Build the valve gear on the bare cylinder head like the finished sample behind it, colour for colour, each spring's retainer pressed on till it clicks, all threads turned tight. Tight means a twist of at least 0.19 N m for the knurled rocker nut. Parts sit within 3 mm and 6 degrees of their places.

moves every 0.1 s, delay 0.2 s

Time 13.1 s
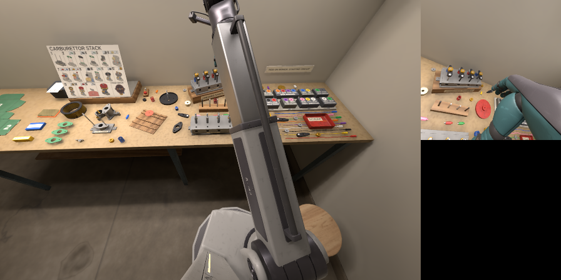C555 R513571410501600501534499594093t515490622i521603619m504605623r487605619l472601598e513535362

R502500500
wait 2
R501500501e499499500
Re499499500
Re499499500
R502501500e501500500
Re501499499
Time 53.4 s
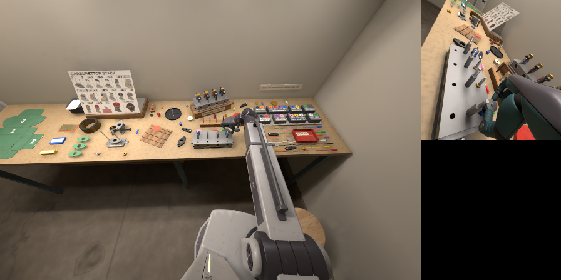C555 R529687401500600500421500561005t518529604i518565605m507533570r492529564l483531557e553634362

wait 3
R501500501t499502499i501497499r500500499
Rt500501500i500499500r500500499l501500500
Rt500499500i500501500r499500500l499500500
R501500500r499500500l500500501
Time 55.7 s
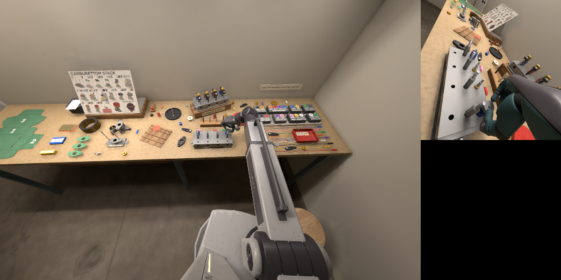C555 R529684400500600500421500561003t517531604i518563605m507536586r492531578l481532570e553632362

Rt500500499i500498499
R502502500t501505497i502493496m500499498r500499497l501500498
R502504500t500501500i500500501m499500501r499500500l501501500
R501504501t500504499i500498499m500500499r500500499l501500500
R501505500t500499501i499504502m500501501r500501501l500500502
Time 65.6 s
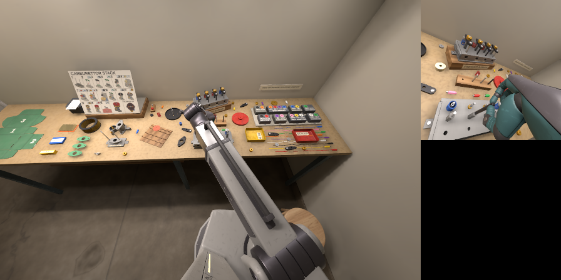C555 R494660387500600501554499584000t518538603i519556603m507533570r493529564l483531557e494610340

R505531495499509499500
R503520499499505500500
R502508500
hold
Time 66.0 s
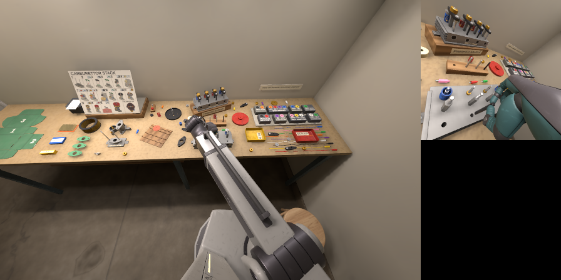C555 R498675382500600501569499573000t518538603i519556603m507533570r493529564l483531557e494623337

hold
R501500501
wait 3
R500500500
R498500500
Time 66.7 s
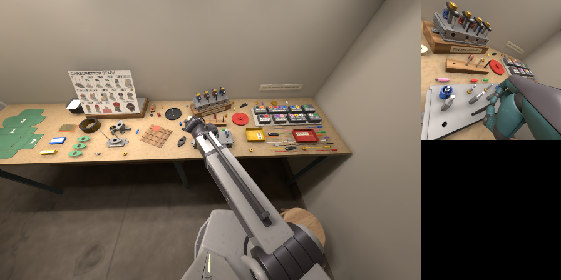C555 R498676382500600500569500572000t518538603i519556603m507533570r493529564l483531557e494625338

R496500501
hold
R500501501
R501503500
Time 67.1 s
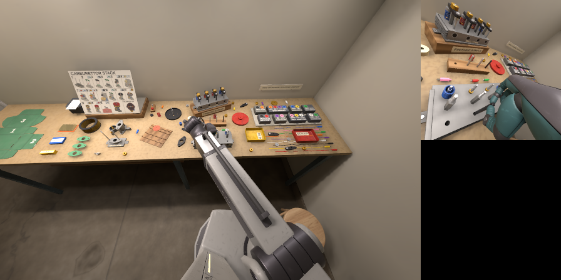C555 R496676382500600500569500572000t518538603i519556603m507533570r493529564l483531557e493625338

R501503500
R502503501
R502504501
R502505501499500501500
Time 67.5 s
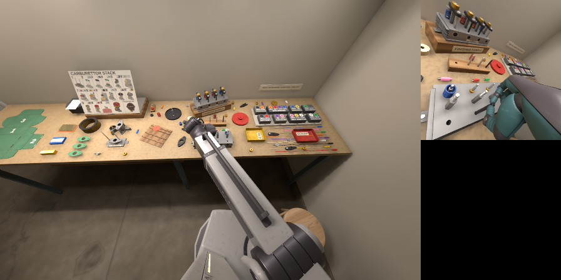C555 R496677382500600500569500572000t518538603i519556603m507533570r493529564l483531557e492626338

R502505501
R502504501
R502504501500500501500
R502505501
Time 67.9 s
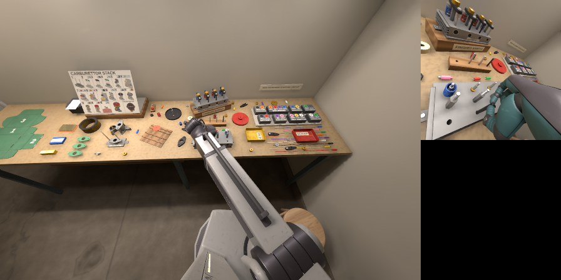C555 R496680382499600499569501572000t518538603i519556603m507533570r493529564l483531557e493627338

R501505501499500501500
R501505501
R501505501
R501504500
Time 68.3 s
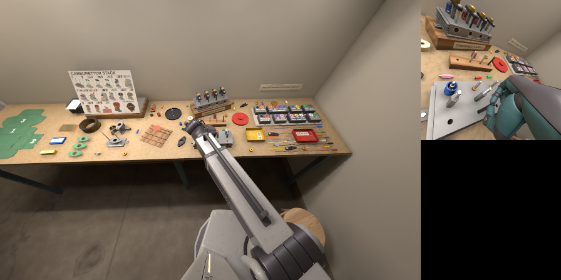C555 R497682382498600499569502572000t518538603i519556603m507533570r493529564l483531557e493629339

R501504500
R502505501
R502505501
R501505500
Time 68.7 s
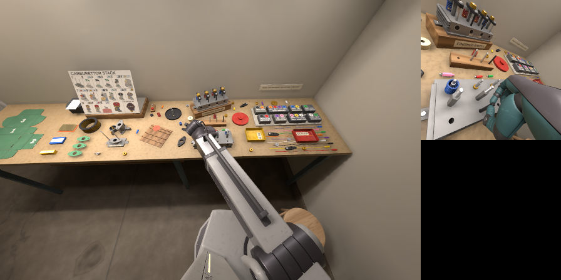C555 R497684382498600499569502572000t518538603i519556603m507533570r493529564l483531557e493631339

R501505500
R501504501
R501503501
hold
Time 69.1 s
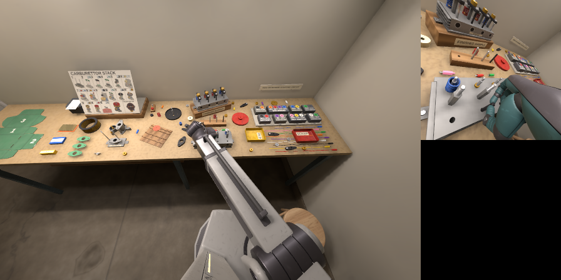C555 R497686382498600498569502572000t518538603i519556603m507533570r493529564l483531557e493633339

hold
hold
Rt501503498i501497498
Rt500501500i500499500r500500499
Rt500499500i500501500r500500501
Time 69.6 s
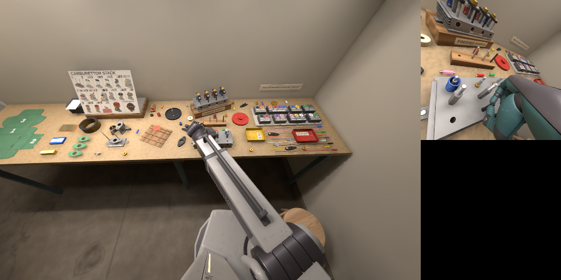C555 R497687382498600498569502572000t518538603i519556603m507533570r493529564l483531557e493633339

Rr499500500
R501496501t500499500r500500499
R501491500t500498500i500501500r500500499
R501480500t500495501i499504501
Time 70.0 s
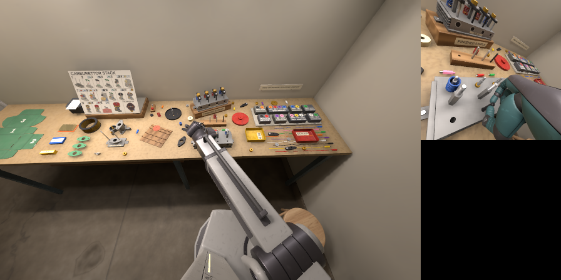C555 R497687382498600498569502572000t518537604i519558604m507533570r492529565l483531557e493633339

R502473501t500493500i499507501m500500506r500500503l499501504
R502481501t500496500i499505501m500500509r499502506l499500505
Rt500499500m500502508r499502508l499500509
Rt500501500m500501505r499501506l500500505
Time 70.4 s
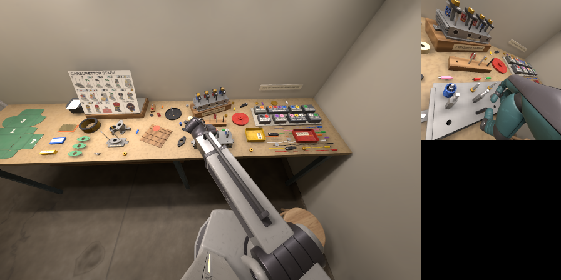C555 R497678382498600499569502572002t518531604i518563604m507532573r493529567l483531559e494627339

Rm500501503r500500505l500500506
Rm499501503r500501503l500500504
Rm499501503r500501503l500501504
Rm500501503
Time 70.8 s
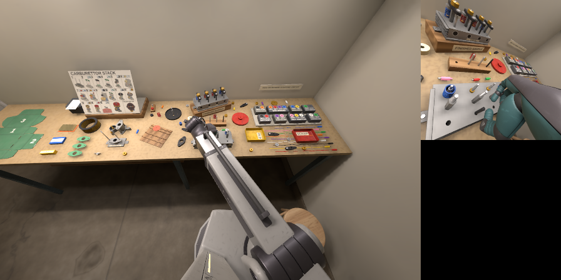C555 R497677382498600499569502572003t518531604i518564605m507534580r492530575l482531566e494625339

Rm500501503r500500502l500501502
Rm500501503l500501502
R501496501m500501503
R501490503500499500500m500501503
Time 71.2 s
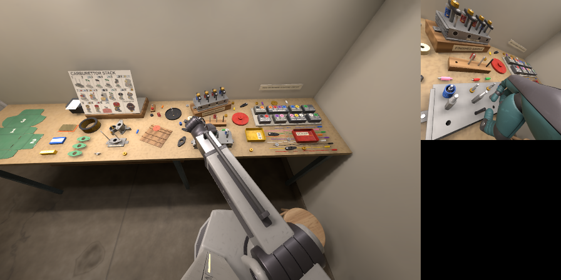C555 R497678382498600499569502572003t518531604i518564605m507535584r492531578l482532570e494625339

R502489511500494500500
R504492522500488500500
R506495534501481500500
R507498544501476500500
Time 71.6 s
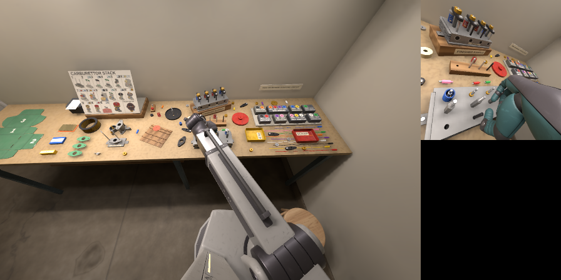C555 R497674386499600498564502577003t518531604i518564605m507536587r492531579l482532570e494623340

R508500550501473501500
R508500552501472501500
R508501551501472500500
R508502552502471501500
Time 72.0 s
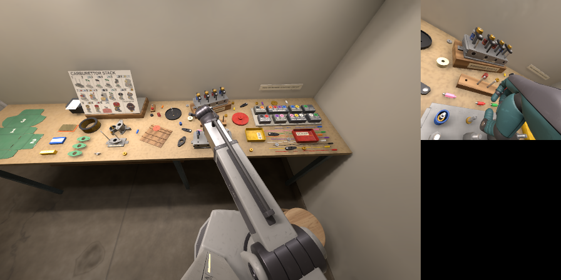C555 R499673405499600498532502595003t518531604i518564605m507536587r492531579l482532570e502622353

R508507548502473501500
R508513541502476501500
R505518527502483501500
R503520513501491501500
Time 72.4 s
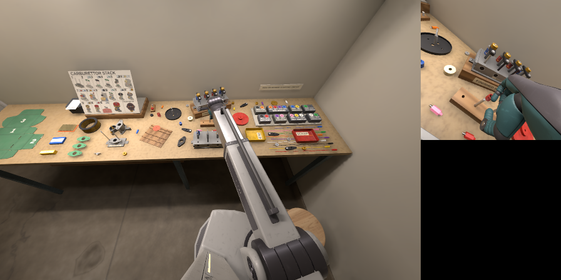C555 R502676426501600499491501600003t518531604i518564605m507536587r492531579l482532570e513624373

R502516503500496501500
R501507500
hold
hold
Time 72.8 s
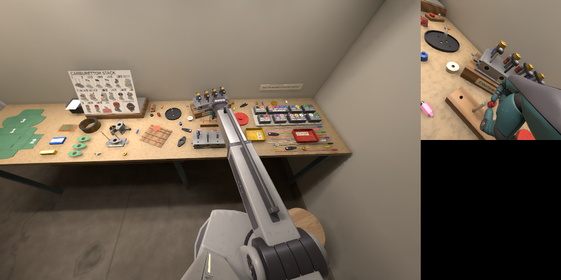C555 R503683431500600499478501598003t518531604i518564605m507536587r492531579l482532570e518630381

hold
hold
hold
R497501502
R493504503
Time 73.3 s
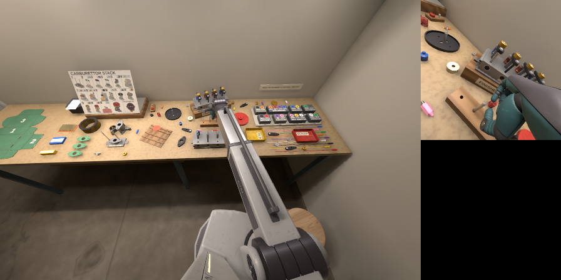C555 R503683431500600500478500598003t518531604i518564605m507536587r492531579l482532570e518631381

R495509503
R499512501
R501510500
R501507500
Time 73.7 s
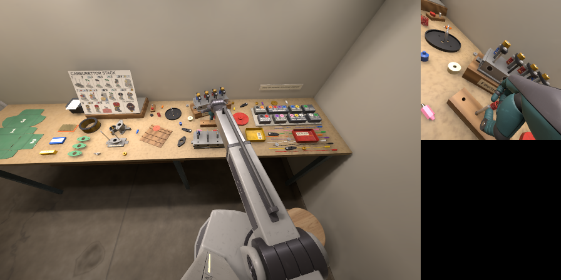C555 R501686432500600499478500598003t518531604i518564605m507536587r492531579l482532570e516633382

R501504500
hold
hold
hold
